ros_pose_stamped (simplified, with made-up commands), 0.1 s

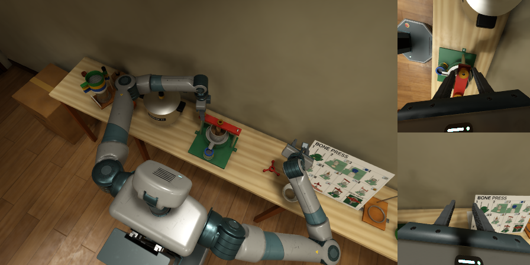R 645 -421 348, 81 -14 -57, -17 -99 0, 53. L 633 103 259, 4 -11 -99, 94 35 0, 54. Base. Camera -35 -141 1411, 43 16 -89, 44 -90 5
right_pose: {position: {x: 0.6449, y: -0.4211, z: 0.3476}, orientation: {x: 0.883, y: -0.076, z: 0.461, w: 0.041}}
right_gripper: {position: 0.0532}
left_pose: {position: {x: 0.6334, y: 0.1026, z: 0.2594}, orientation: {x: 0.570, y: 0.820, z: -0.033, w: 0.045}}
left_gripper: {position: 0.0542}
base: {forward: 0.0000, left: 0.0000, turn_left: 0.000}

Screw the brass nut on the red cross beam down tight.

right_pose: {position: {x: 0.6447, y: -0.4207, z: 0.3472}, orientation: {x: 0.883, y: -0.076, z: 0.460, w: 0.041}}
left_pose: {position: {x: 0.6335, y: 0.1007, z: 0.2616}, orientation: {x: 0.563, y: 0.826, z: -0.009, w: 0.011}}
base: {forward: 0.0000, left: -0.0001, turn_left: 0.000}
